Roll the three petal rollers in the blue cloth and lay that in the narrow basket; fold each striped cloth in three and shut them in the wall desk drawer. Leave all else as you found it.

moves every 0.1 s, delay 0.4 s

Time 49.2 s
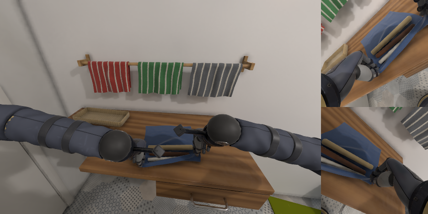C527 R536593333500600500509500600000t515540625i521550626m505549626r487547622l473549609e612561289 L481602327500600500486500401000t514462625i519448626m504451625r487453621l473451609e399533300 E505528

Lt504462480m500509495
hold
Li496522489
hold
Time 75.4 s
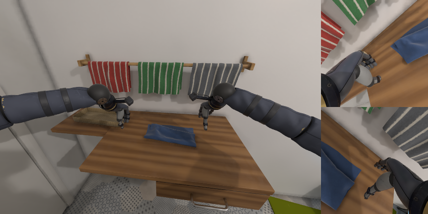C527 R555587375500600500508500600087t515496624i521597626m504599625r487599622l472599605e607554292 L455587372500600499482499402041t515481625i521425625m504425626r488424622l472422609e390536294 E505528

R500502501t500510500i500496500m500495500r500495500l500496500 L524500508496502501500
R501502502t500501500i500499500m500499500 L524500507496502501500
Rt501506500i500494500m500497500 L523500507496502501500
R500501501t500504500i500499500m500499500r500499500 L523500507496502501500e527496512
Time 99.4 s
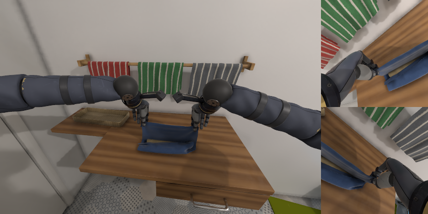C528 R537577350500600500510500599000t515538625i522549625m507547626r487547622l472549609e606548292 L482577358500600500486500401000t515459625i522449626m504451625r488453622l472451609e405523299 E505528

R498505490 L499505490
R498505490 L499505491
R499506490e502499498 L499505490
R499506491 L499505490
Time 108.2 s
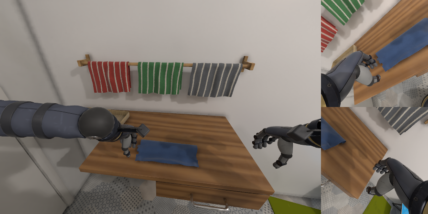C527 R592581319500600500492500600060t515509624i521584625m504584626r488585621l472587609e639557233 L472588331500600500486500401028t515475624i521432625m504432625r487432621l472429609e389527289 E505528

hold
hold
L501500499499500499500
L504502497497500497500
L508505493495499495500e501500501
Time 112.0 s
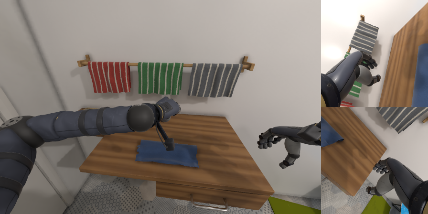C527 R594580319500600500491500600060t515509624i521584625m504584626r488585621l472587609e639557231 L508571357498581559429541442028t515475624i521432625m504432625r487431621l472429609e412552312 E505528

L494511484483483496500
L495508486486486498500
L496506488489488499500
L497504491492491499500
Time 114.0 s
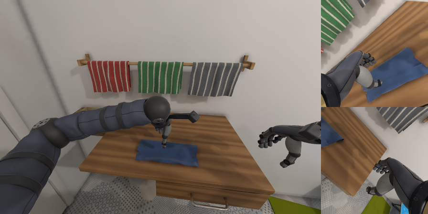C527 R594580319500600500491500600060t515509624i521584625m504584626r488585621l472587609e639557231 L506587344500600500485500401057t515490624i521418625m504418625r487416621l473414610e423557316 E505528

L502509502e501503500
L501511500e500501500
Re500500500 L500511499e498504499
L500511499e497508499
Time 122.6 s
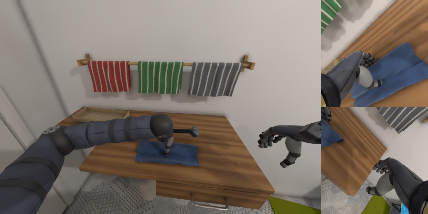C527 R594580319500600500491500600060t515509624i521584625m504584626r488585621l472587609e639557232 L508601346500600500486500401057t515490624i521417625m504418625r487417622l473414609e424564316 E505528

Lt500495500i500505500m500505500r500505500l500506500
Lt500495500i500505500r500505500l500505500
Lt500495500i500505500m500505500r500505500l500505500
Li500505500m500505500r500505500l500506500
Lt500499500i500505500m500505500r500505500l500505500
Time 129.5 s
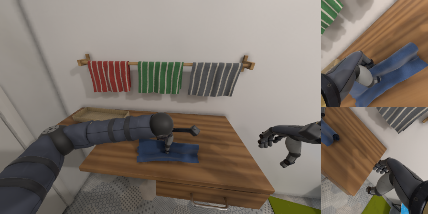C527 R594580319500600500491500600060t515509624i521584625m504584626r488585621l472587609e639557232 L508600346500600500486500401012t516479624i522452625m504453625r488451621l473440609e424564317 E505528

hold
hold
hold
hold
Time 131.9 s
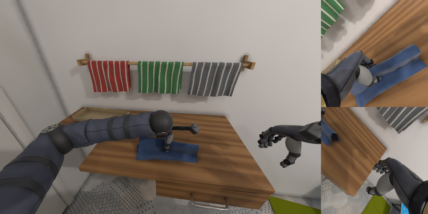C528 R594580319500600500491500600060t515509624i521584625m504584626r488585621l472587609e639557231 L508597346500600500486500401011t515478625i522452625m504452626r488449621l473440609e424562316 E505528

L498489502
L497489502
L497490501
L496490502
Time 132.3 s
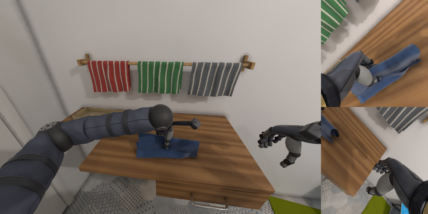C527 R594580319500600500491500600060t515509624i521584625m504584626r488585621l472587609e639557231 L507593346500600500486500401011t515478625i522451625m504452626r488449621l473440609e424560316 E505528

L495490503e497492499
L495490502e496493499
L496490502e497494499
L496491502e497495499
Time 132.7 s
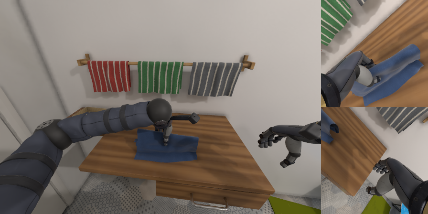C527 R594580319500600500491500600060t515509624i521584625m504584626r488585621l472587609e639557231 L506589347500600500486500401011t515478625i522451625m504452626r488449621l473440609e424558316 E505528

L495491502
L495490502
L496491502
L497493502
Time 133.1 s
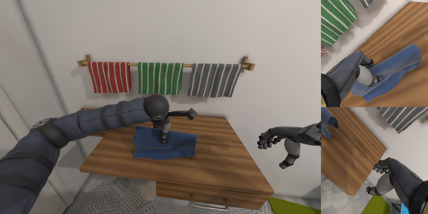C527 R594581319500600500491500600060t515509624i521584625m504584626r488585621l472587609e639556231 L504586348500600500486500401011t515478625i522451625m504452626r488449621l473440609e422556316 E505528

L498495501
hold
hold
hold
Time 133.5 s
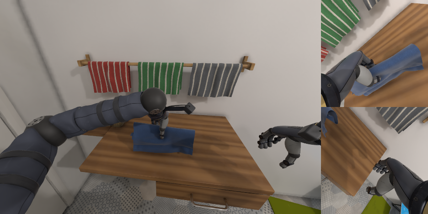C527 R594580319500600500491500600060t515509624i521584625m504584626r488585621l472587609e639557231 L503582349500600500486500401011t515478625i522451625m504452626r488449621l473440609e421554315 E505528

hold
hold
hold
hold
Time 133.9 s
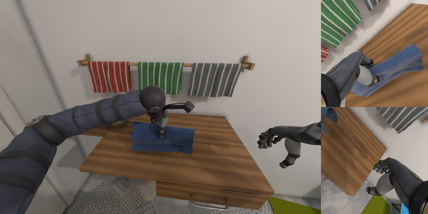C527 R594580319500600500491500600060t515509624i521584625m504584626r488585621l472587609e639557231 L502581349500600500486500401011t515478625i522451625m504452626r488449621l473440609e421554315 E505528

hold
hold
hold
hold
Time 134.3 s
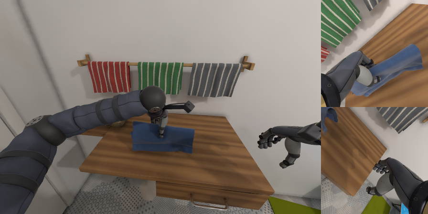C527 R594580319500600500491500600060t515509624i521584625m504584626r488585621l472587609e639557231 L502581349500600500486500401011t515478625i522451625m504452626r488449621l473440609e421554315 E505528

hold
L493499502501500500500
L486498504502500499500
L478496506503500499500
L473496508504500499500
L472496509504499500500
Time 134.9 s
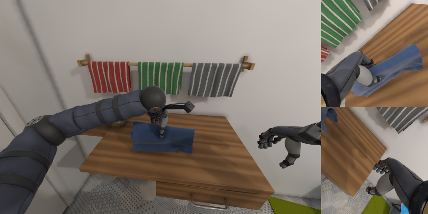C527 R594580319500600500491500600060t515509624i521584625m504584626r488585621l472587609e639557231 L502581349500600501486501401011t515478625i522451625m504452626r488449621l473440609e421554315 E505528

L472496509504499500500
L472495509504500499500e475500487
L471496509504500499500e473500485
L471496509505500500500
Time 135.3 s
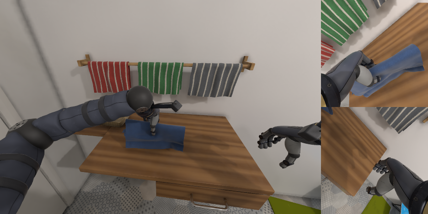C527 R594580319500600500491500600060t515509624i521584625m504584626r488585621l472587609e639557231 L492580353501600506486506401011t515478625i522451625m504452626r488449621l473440609e413555312 E505528

L472496508505500500500
L473496509504499499500
L472496509504499499500
L472496509504500500500
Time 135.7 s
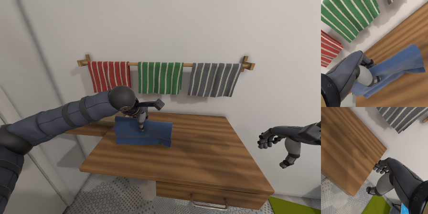C527 R594580319500600500491500600060t515509624i521584625m504584626r488585621l472587609e639557231 L480578357502599512487512402011t515478625i522451625m504452626r488449621l473440609e402556307 E505528

L472496508505500500500
L472496509505499499500
L472496509504499499500
L472496510504500499500e483500482
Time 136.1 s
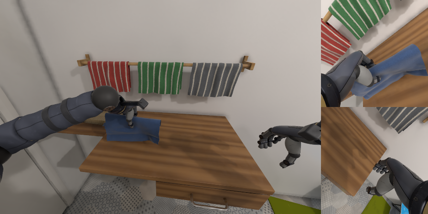C527 R594580319500600500491500600060t515509624i521584625m504584626r488585621l472587609e639557231 L467576361502598519487519403011t515478625i522451625m504452626r488449621l473440609e390558299 E505528

L473497511505500500500e484499482
L473497511505500500500
L473498512505500499500
L474498514505499499500
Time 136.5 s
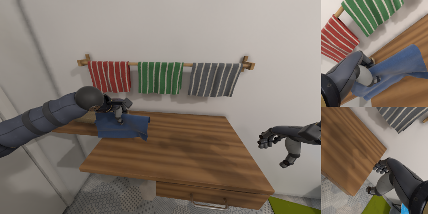C528 R594580319500600500491500600060t515509624i521584625m504584626r488585621l472587609e639557231 L455575366504597526488526404011t515478625i522451625m504452626r488449621l473440609e383559291 E505528

L475498515505499499500
L476498516505500500500
L476499516506500500500
L476500517506500499500
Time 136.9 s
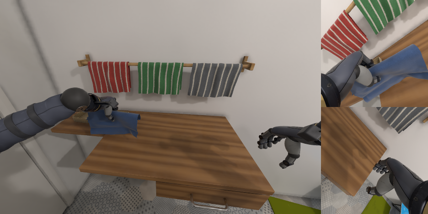C527 R594581319500600500491500600060t515509624i521584625m504584626r488585621l472587609e639557231 L443574372504594533489533406011t515478625i522451625m504452626r488449621l473440609e377560284 E505528

L476500518505500499500
L477500518505500499500
L478500518506500499500
L477500518506500500500
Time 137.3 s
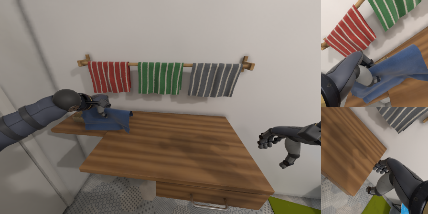C527 R594581319500600500491500600060t515509624i521584625m504584626r488585621l472587609e639557231 L433574379505591540489541409011t515478625i522451625m504452626r488449621l473440609e375562280 E505528

L476500518506500500500
L477499518506500499500
L478500518505499499500
L479501519505499499500e501499502
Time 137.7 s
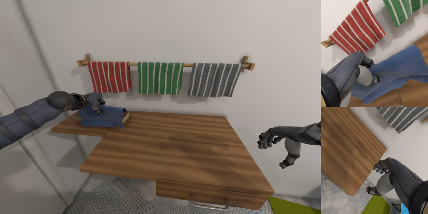C527 R594581319500600500491500600060t515509624i521584625m504584626r488585621l472587609e639557231 L424574386506588546490547412011t515478625i522452625m504452626r488449621l473440609e374563278 E505528

L481502521506500500500
L484502523507500500500
L488505525506500499500
L493507527506500499500
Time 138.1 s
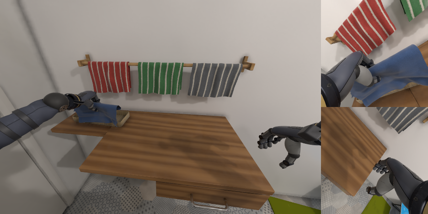C527 R594581319500600500491500600060t515509624i521584625m504584626r488585621l472587609e639557231 L414574395506585553490553416011t515478625i522452625m504452626r488449621l473440609e374564278 E505528

L498508527505500500500
L501507525505500500500
L502506522504500499500
L502505517503499499500
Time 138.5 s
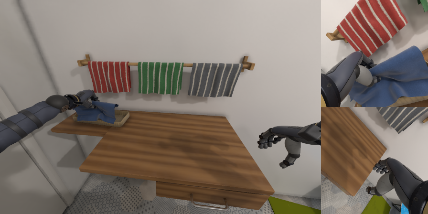C527 R594580319500600500491500600060t515509624i521584625m504584626r488585621l472587609e639557231 L408576407508579561491562422011t515478625i522451625m504452626r488449621l473440609e377566283 E505528

L501504512503499500500
hold
L500499501
hold
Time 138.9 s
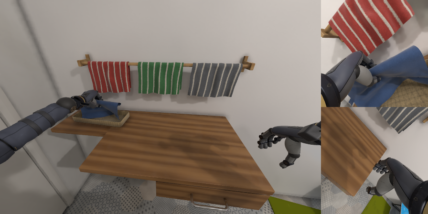C528 R594580319500600500491500600060t515509624i521584625m504584626r488585621l472587609e639557231 L408579417508575565491566425011t515478625i522451625m504452626r488449621l473440609e383568290 E505528

hold
L500500500
hold
L500501498499500500500
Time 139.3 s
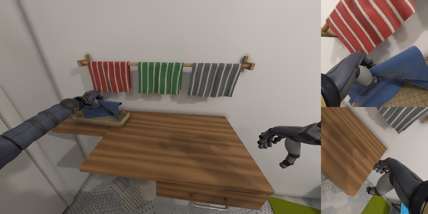C527 R594580319500600500491500600060t515509624i521584625m504584626r488585621l472587609e639557231 L408580418508574567492567426011t515478625i522451625m504452626r488449621l473440609e384569291 E505528

L499502496498500500500
L499504495497500500500
L499505493496500501500
L498504492494500501500
L498503492493500501500
L499504492493500501500
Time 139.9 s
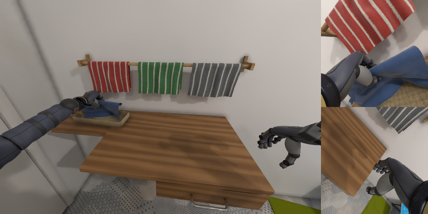C528 R594580319500600500491500600060t515509624i521584625m504584626r488585621l472587609e639557231 L408580418508575566492566425011t515478625i522451625m504452626r488449621l473440609e383569291 E505528

L499505492492500501500
L499503492492500501500
L499503492492501501500
L499504493492501501500e500493501
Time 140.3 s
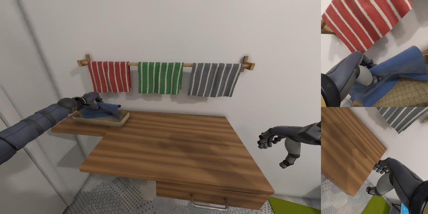C527 R594580319500600500491500600060t515509624i521584625m504584626r488585621l472587609e639557231 L407583414507581558491559420011t515478625i522451625m504452626r488449621l473440609e382567289 E505528

L499505493491500501500e501491503
L499505494491499501500
L500506495491500501500
L500507497491500501500
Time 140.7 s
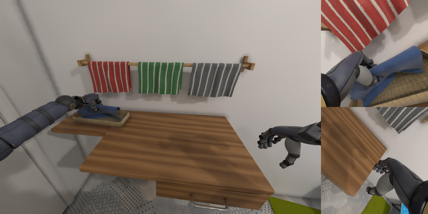C527 R594580319500600500491500600060t515509624i521584625m504584626r488585621l472587609e639557231 L407585410506587549490549413011t515478625i522451625m504452626r488449621l473440609e381564289 E505528

L500507498491500501500
L499507498491500501500
L500507497491500501500
L500507498491500502500
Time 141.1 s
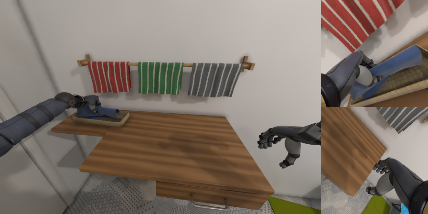C527 R594580319500600500491500600060t515509624i521584625m504584626r488585621l472587609e639557231 L406588408505592538489538408011t515478625i522451625m504452626r488449621l473440609e382563290 E505528

L499508499491500502500
L500508500491500501500
L500509500491500501500
L500509501492500501500
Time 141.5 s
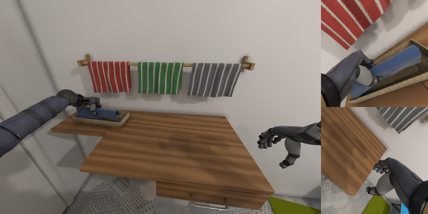C527 R594580319500600500491500600060t515509624i521584625m504584626r488585621l472587609e639557231 L406591406503597526489526404011t515478625i522451625m504452626r488449621l473440609e385562293 E505528

L501509502493500501500
L501508503494500501500
L500507503495500501500
L500505502496500501500
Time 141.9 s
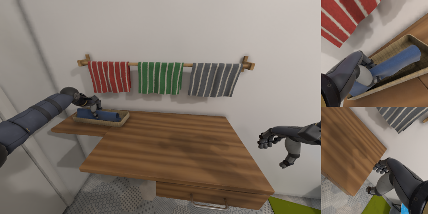C527 R594580319500600500491500600060t515509624i521584625m504584626r488585621l472587609e639557231 L406596406501599511488511401011t515478625i522451625m504452626r488448621l473440609e391561299 E505528

L500504501497500501500
hold
hold
hold
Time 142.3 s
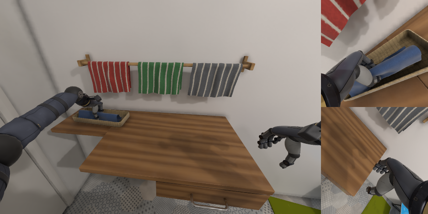C527 R594580319500600500491500600060t515509624i521584625m504584626r488585621l472587609e639557231 L406599407500600502488502401011t515478625i522451625m504452626r488448621l473440609e396560303 E505528

L500503500
hold
hold
hold
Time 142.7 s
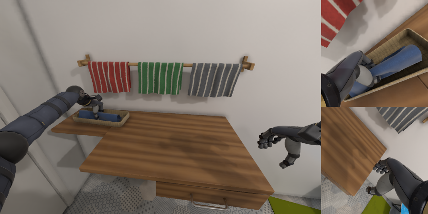C527 R594580319500600500491500600060t515509624i521584625m504584626r488585621l472587609e639557231 L406600407500600500488500401011t515478625i522451625m504452626r488448621l473440609e397560304 E505528

hold
Lt500490498i499503499m500500499r499496501l499497501
Lt500500499i501487502m499489500r499487502l499488501
Lt500510500i500473502m500474501r500476501l499481501
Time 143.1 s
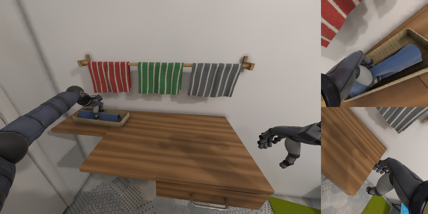C527 R594580319500600500491500600060t515509624i521584625m504584626r488585621l472587609e639557231 L406600407500600500488500401012t515478625i522451625m504452626r488448621l473440609e397560304 E505528

L500502501t500514500i499472500m500469499r501475500l500480500
Lt500512500i498483498m501475498l501488499
Li499488498m500482497r500490499l501492499
Lm500488498
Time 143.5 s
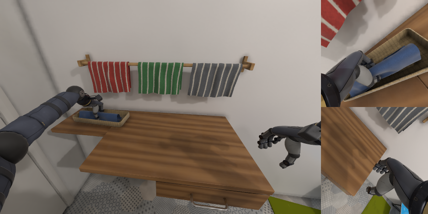C527 R594580319500600500491500600060t515509624i521584625m504584626r488585621l472587609e639557231 L406600407500600500488500401017t515477624i522444627m504445626r487440622l472432610e397560304 E505528

Li500496500m500495500
Lm500503501r500499500
hold
Lm500504501
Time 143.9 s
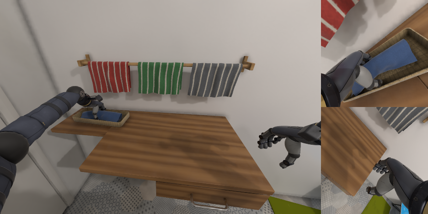C527 R594580319500600500491500600060t515509624i521584625m504584626r488585621l472587609e639557231 L406600407500600500488500401059t515490624i521418625m504414624r488417622l472414610e397560304 E505528

L500499500
hold
L500498501
hold
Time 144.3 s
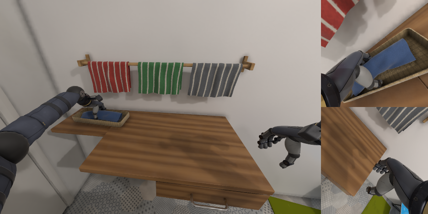C527 R594580319500600500491500600060t515509624i521584625m504584626r488585621l472587609e639557231 L406600407500600500488500401060t515490624i521416626m504414625r488415622l472413609e398560304 E505528

L500498501
hold
L500499501
L500499501
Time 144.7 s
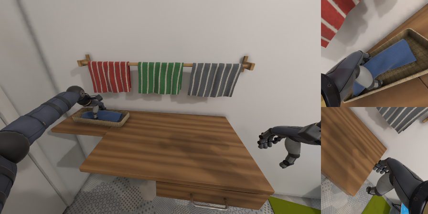C527 R594580319500600500491500600060t515509624i521584625m504584626r488585621l472587609e639557231 L406600407500600500488500401060t515491624i521416626m504415625r488415622l472413609e398560304 E505528

L500498501
hold
hold
L500500500
